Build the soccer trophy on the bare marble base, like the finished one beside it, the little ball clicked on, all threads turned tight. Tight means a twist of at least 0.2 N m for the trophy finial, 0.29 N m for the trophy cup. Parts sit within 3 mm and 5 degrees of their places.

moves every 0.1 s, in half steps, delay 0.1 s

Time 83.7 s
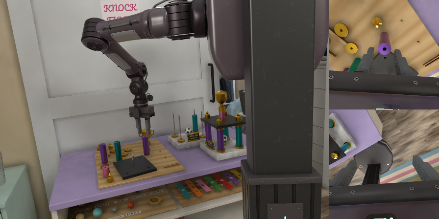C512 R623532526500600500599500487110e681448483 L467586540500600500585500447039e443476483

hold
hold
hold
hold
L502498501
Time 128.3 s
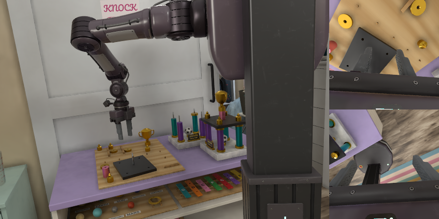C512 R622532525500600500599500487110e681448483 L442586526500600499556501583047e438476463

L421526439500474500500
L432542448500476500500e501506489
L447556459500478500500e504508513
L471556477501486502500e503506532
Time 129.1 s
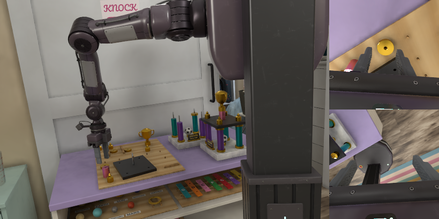C512 R623532526500600500599500487110e681448483 L423603513500600499534501594047e438477465

hold
hold
hold
L502498501
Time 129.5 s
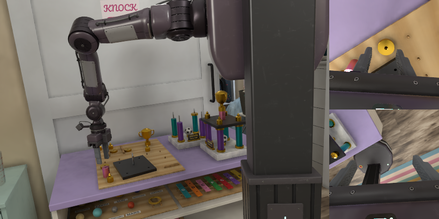C512 R622532525500600500599500487110e681448483 L423603512500600499534501594047e438477465

L505498503
hold
hold
hold
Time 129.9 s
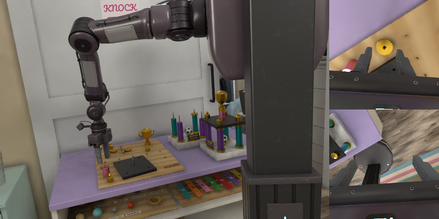C512 R623532526500600500599500487110e681448483 L424603513500600499534501594047e438477465

L501510498502498499500
L502522499
L502526499
L502526499
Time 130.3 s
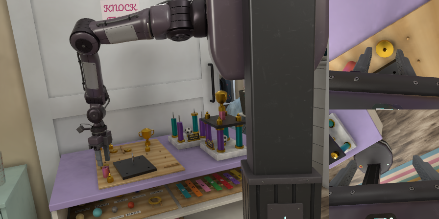C512 R622532526500600500599500487110e681448483 L424608513500600500533500594047e439478469

L501518498
L502510499
L501504498
hold
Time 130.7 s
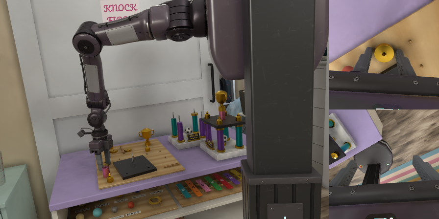C512 R623532526500600500599500487110e681448483 L424611513500600500533500594047e440480471

hold
L499498498501500502482
hold
hold
hold
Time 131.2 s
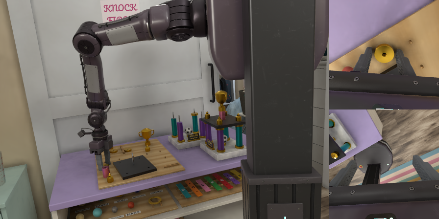C512 R623532526500600500599500487110e681448483 L424611513500600500533500594038e440480471

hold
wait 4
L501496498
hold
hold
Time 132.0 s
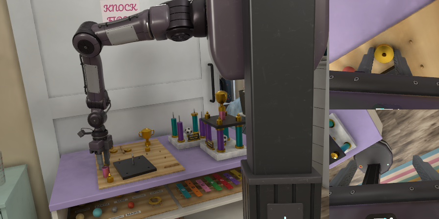C512 R623532526500600500599500487110e681448483 L424611513500600500533500594037e439480471

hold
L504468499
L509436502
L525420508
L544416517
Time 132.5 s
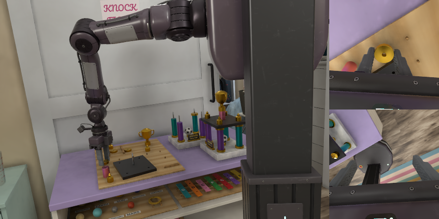C512 R622532526500600500599500487110e681448483 L425602514499600500533500595038e438476462

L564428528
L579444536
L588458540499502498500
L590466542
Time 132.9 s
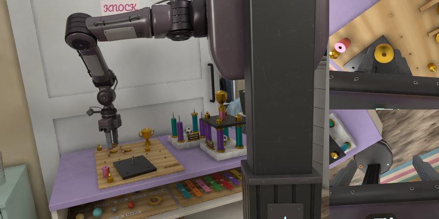C512 R623532526500600500599500487110e681448483 L440587521499600500533500594037e438475460

L592468541
L592470541
L592470541
L592470541
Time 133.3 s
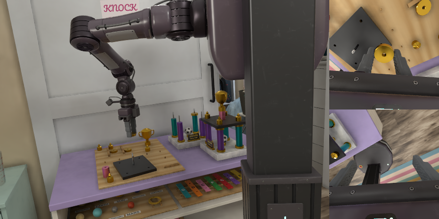C512 R622532526500600500599500487110e681448483 L460581531500600500534500594037e439476470

L593470543
L593470543
L590470542
L590470542
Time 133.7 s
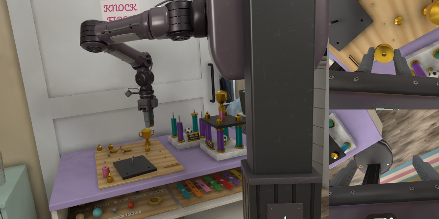C512 R623532526500600500599500487110e681448483 L480574541500600500534500594037e444477485

L592470541500502500500
L592470541
L592470541e555488578
L592470541e564466580
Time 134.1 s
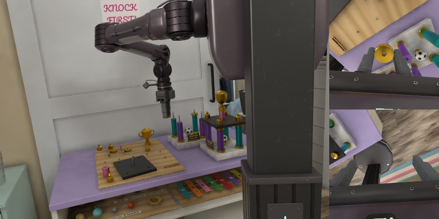C512 R623532526500600500599500488110e681448483 L501568550500600500534500594037e454477501

Re499496502 L592470541e573454575
L592470539e577450568
L590470542e585458562
L588476542e588468555
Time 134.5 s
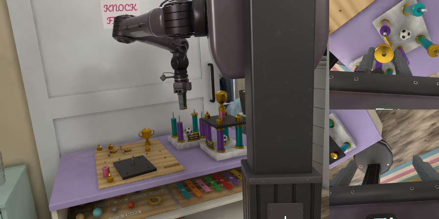C512 R623532526500600500599500487110e681448482 L521562560500600500534500594037e470467516

L581498538e586484547
L571524532e581504540
L542542517
L514542505
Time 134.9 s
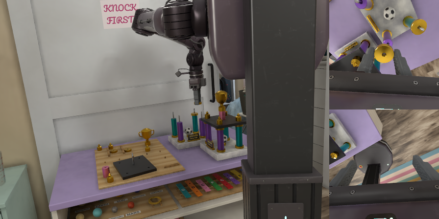C512 R623532526500600500599500487110e681448483 L538564568500600500535500594037e486466525

L497526497
L495508497
hold
hold
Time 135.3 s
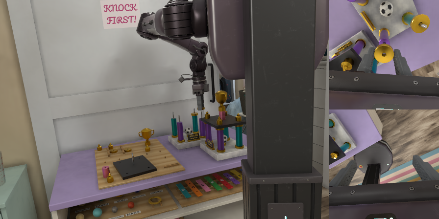C512 R623532525500600500599500487110e681448482 L538569569500600500534500594037e486468525

L501504498
L499510498500502500500
L498510499
L499508498
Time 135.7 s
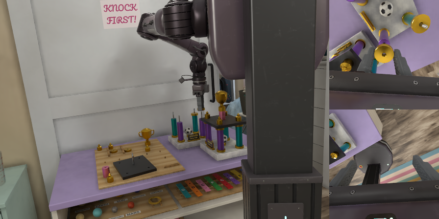C512 R623532526500600500599500487110e681448482 L538570569500600500535500594037e487469525

L499508496
L499508496
hold
L498502499
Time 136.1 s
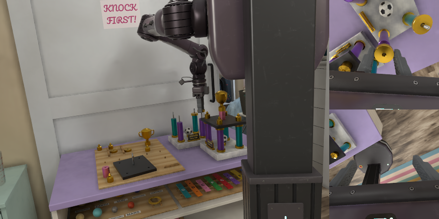C512 R623532525500600500599500487110e681448482 L539572569500600500535500594037e487470525

hold
hold
L498518499
L498536499
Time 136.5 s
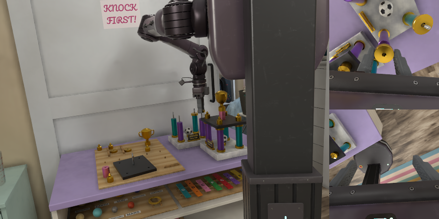C512 R623532525500600500599500487110e681448482 L539574569500600500535500594037e488471525

L498536499
L498526499
L498512499
hold
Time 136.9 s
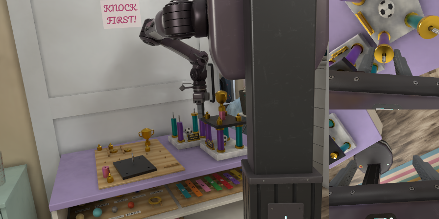C512 R623532526500600500599500487110e681448482 L539580569500600500535500594037e489474526

hold
L498498499501500502510
L498498499500500500509
L498498499500500500500
hold
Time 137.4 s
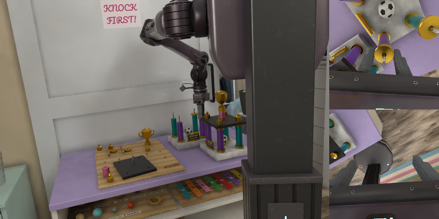C512 R623532526500600500599500487110e681448482 L539580569500600500535500594037e489475526

hold
hold
L501494496
L499466496500498500500
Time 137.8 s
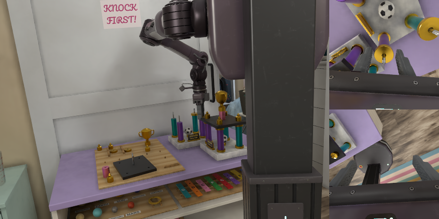C512 R623532526500600500599500488110e681448483 L538580569500600500535500594046e489474526

L491438496500496500500
L465426493500492500500e465460485
L435432491500488500500e447462475
L412460489500486500500e437478468
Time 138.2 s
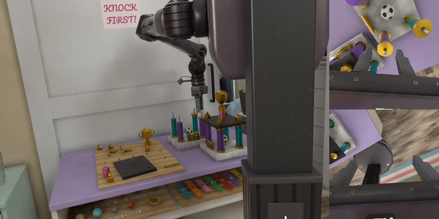C512 R623532526500600500599500487110e681448482 L533567568500600500531500595046e480466522

L399492486500484500500
L394516486498484501500
L397526487500484500500
L397532487500482500500
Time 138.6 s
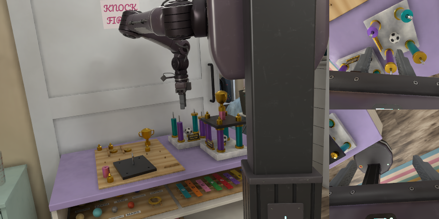C512 R623532526500600500599500487110e681448483 L511566566500600500519500598046e465467513

L399536486500482500500
L401536486500482500500e464512466
L401534488500482500500e469510469
L401532488501482502500e476516473
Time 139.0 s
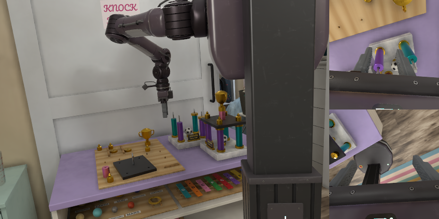C512 R623532526500600500599500487110e681448482 L488574563500600500505500600046e456471504

L401534486501482502500e477514475
L399534486500482500500
L399534486500482500500
L403536487500484500500
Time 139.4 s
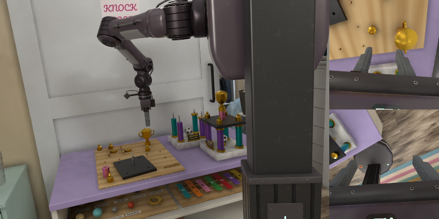C512 R623532526500600500599500487110e681448483 L465582561500600500491500600046e451474498

L406540489501486502500
L420552489502486501500
L440564492502488499500
L465564493500492500500
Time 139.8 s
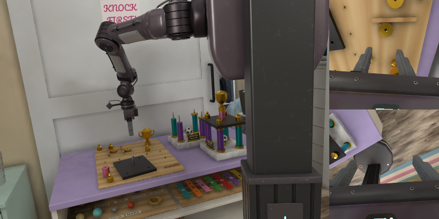C512 R622532526500600500599500487110e681448483 L446594558500600500480500598046e452480498

L489550497
L502526499
L504506499
hold
